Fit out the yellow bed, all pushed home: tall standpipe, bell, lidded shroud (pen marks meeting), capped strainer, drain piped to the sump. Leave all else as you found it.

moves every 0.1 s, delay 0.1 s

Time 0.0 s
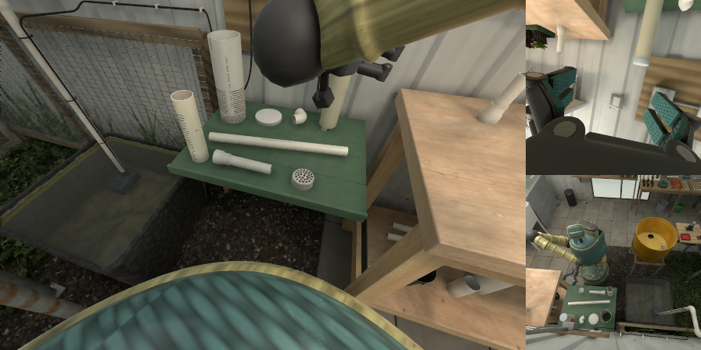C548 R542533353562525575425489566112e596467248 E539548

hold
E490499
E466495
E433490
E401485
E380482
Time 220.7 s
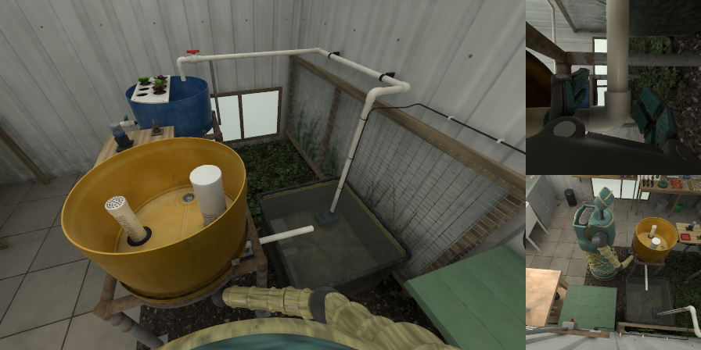C541 R457760390506509599474596493083e551691303 E491541

hold
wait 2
R500500494
R500500487
R500500478
R500499471
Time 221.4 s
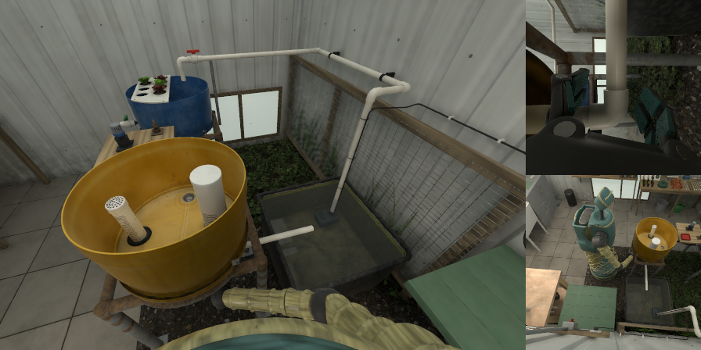C541 R457760387506509599473596493083e552692302 E491541

R501501466
R502503465e508509482
R504506462
R506507460
R506508461
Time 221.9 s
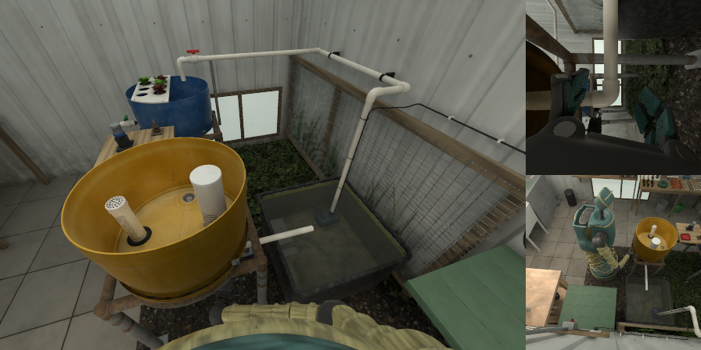C541 R458762369506510599473596492083e557696293 E491541

R506508464
R504505474
R502504483
R501501493
R500500498
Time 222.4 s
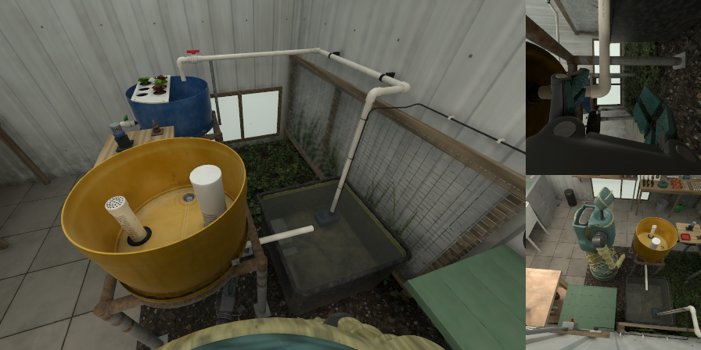C541 R461765352506509599473596493083e561699286 E491541

hold
hold
hold
hold
hold
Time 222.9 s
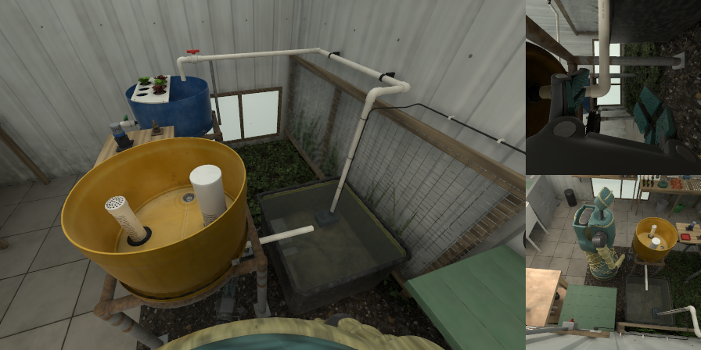C541 R461765352506509599473596493083e561699286 E491541

hold
hold
hold
hold
hold
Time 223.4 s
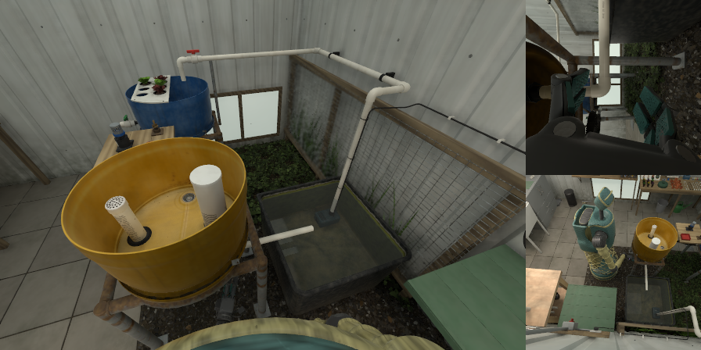C541 R461765352506509599473596493083e561699286 E491541

done
